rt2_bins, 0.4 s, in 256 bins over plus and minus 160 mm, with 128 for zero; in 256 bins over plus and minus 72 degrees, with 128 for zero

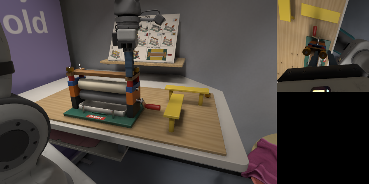R 398 36 182, -2 0 -100, -82 -58 2, 31. Camera 41 -282 299, 73 58 -36, 62 -79 -2

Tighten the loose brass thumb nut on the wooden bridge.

0 128 127 128 129 127 199 218
